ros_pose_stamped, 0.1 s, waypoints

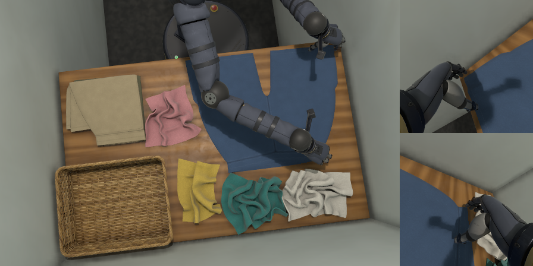R 722 -323 56, 3 1 -100, 95 30 3, 85, tips 15 -3 125, 21 97 125, 4 96 125, -13 97 122, -28 96 107. L 536 38 57, 2 2 -100, -76 -65 -3, 85, tips 15 3 124, 21 -96 126, 4 -97 126, -13 -98 122, -28 -96 106. Base. Camera 405 -614 1169, -6 8 -100, 80 59 0
right_pose: {position: {x: 0.7224, y: -0.3226, z: 0.0562}, orientation: {x: 0.590, y: 0.807, z: 0.015, w: 0.009}}
right_gripper: {position: 0.0847}
right_thumb: {thumb_x: 0.0154, thumb_y: -0.0032, thumb_z: 0.1247}
right_index: {index_x: 0.0212, index_y: 0.0966, index_z: 0.1254}
right_middle: {middle_x: 0.0038, middle_y: 0.0964, middle_z: 0.1254}
right_ring: {ring_x: -0.0127, ring_y: 0.0970, ring_z: 0.1219}
right_little: {little_x: -0.0276, little_y: 0.0958, little_z: 0.1067}
left_pose: {position: {x: 0.5360, y: 0.0379, z: 0.0566}, orientation: {x: -0.908, y: 0.419, z: -0.006, w: 0.012}}
left_gripper: {position: 0.0848}
left_thumb: {thumb_x: 0.0151, thumb_y: 0.0033, thumb_z: 0.1244}
left_index: {index_x: 0.0213, index_y: -0.0962, index_z: 0.1255}
left_middle: {middle_x: 0.0035, middle_y: -0.0966, middle_z: 0.1256}
left_ring: {ring_x: -0.0129, ring_y: -0.0976, ring_z: 0.1221}
left_little: {little_x: -0.0278, little_y: -0.0964, little_z: 0.1064}
base: {forward: 0.0000, left: 0.0000, turn_left: 0.000}

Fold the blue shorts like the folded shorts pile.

right_pose: {position: {x: 0.7265, y: -0.3197, z: 0.0462}, orientation: {x: 0.590, y: 0.807, z: 0.010, w: 0.007}}
right_gripper: {position: 0.0846}
right_thumb: {thumb_x: 0.0155, thumb_y: -0.0031, thumb_z: 0.1247}
right_index: {index_x: 0.0212, index_y: 0.0972, index_z: 0.1259}
right_ring: {ring_x: -0.0126, ring_y: 0.0969, ring_z: 0.1218}
right_little: {little_x: -0.0279, little_y: 0.0979, little_z: 0.1063}
left_pose: {position: {x: 0.5400, y: 0.0408, z: 0.0416}, orientation: {x: -0.908, y: 0.419, z: -0.004, w: 0.009}}
left_gripper: {position: 0.0842}
left_thumb: {thumb_x: 0.0155, thumb_y: 0.0028, thumb_z: 0.1243}
left_index: {index_x: 0.0213, index_y: -0.0965, index_z: 0.1255}
left_middle: {middle_x: 0.0036, middle_y: -0.0969, middle_z: 0.1256}
left_ring: {ring_x: -0.0128, ring_y: -0.0978, ring_z: 0.1221}
left_little: {little_x: -0.0279, little_y: -0.0973, little_z: 0.1063}
base: {forward: 0.0000, left: 0.0000, turn_left: 0.001}
